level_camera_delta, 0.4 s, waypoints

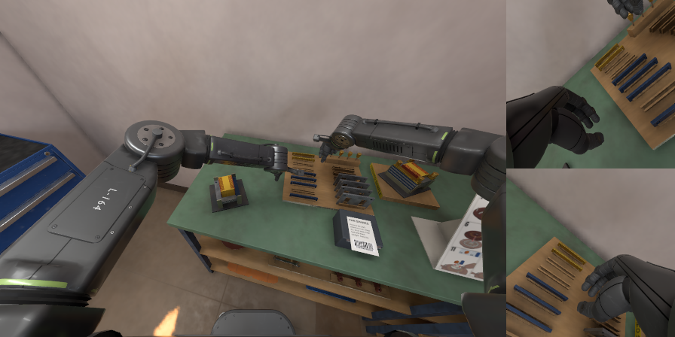R 280 455 497, -6 100 -7, 27 8 96, 14, tips 12 26 105, 20 52 105, 6 53 106, -8 34 55, -18 33 50. L 98 503 439, 0 100 -1, -20 -1 -98, 14, tips 13 -26 104, 20 -52 105, 5 -53 106, -8 -34 55, -18 -33 50. Base. Head 0 46. Camera 1463, 0 72 69, 100 -1 0

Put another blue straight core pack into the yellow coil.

R509501497500500501501t500500500m500500500r500500500l500500500 L509499498500500501499t500500500i500499500m500500500r500500499l500500499 B479417500 E500500
